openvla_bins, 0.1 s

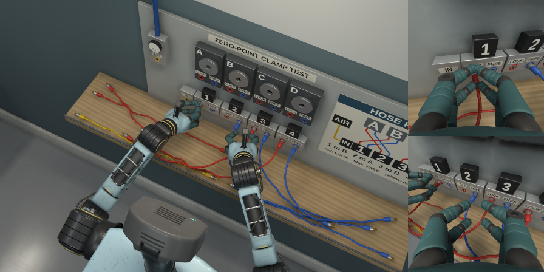R 116 9 1627, 2 -44 90, 100 4 0, 17, tips 19 -17 131, 19 16 131, -19 17 131, -19 -17 131. L -30 -89 1723, 56 -44 70, 79 53 -30, 0, tips 19 3 130, 19 -6 133, -19 -7 132, -19 10 133. Base. Camera 1559, 2 -53 -85

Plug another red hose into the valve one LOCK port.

128 128 128 128 128 128 38 128 128 128 128 128 128 128 128 128 128 128 128 126 131 126 128 128 128 0 128 130 131 128 125 133 128 125 132 128 132 133 128 128 128
